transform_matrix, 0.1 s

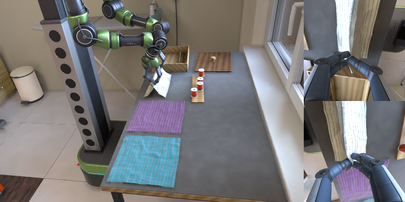R 369 -91 85, 12 0 -99, 99 0 12, 0, tips 0 -14 142, 12 0 144, -12 -1 144. L 349 89 85, 12 0 -99, -99 0 -12, 0, tips 0 -6 141, 12 -18 145, -12 -19 145. Base. Camera 650 -1215 729, -22 80 -55, 97 20 -11
right matrix: 0.001 0.992 0.123 0.369 1.000 0.000 -0.001 -0.091 -0.001 0.123 -0.992 0.085; gripper: 0.000; thumb: 0.000 -0.014 0.142; index: 0.012 0.000 0.144; middle: -0.012 -0.001 0.144
left matrix: 0.002 -0.993 0.121 0.349 -1.000 -0.002 0.003 0.089 -0.003 -0.121 -0.993 0.085; gripper: 0.000; thumb: 0.000 -0.006 0.141; index: 0.012 -0.018 0.145; middle: -0.012 -0.019 0.145
base: 0.000 0.000 0.000

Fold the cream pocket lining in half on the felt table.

right matrix: 0.001 0.974 0.228 0.318 1.000 0.000 -0.006 -0.090 -0.006 0.228 -0.974 0.116; thumb: 0.000 -0.001 0.136; index: 0.012 -0.009 0.139; middle: -0.012 -0.013 0.138
left matrix: 0.002 -0.972 0.233 0.298 -1.000 -0.003 -0.004 0.090 0.005 -0.233 -0.972 0.116; thumb: 0.000 -0.017 0.134; index: 0.012 -0.007 0.141; middle: -0.012 -0.007 0.141
